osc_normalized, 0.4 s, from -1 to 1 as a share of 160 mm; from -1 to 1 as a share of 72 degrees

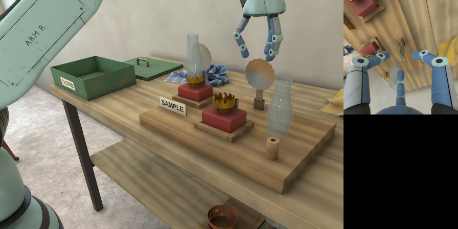R 594 -94 200, -1 0 -100, 67 -74 -1, 56, tips 0 -36 146, 32 18 146, -31 18 147. Base. Camera 47 -516 370, 48 76 -44, 82 -56 -8

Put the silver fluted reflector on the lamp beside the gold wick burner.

[0.002, 0.006, -0.215, 0.000, 0.000, 0.000, 0.59, 0.000, 0.041, -0.012, -0.048, -0.033, -0.018, 0.054, -0.030, -0.018, 0.000, 0.000, 0.000]
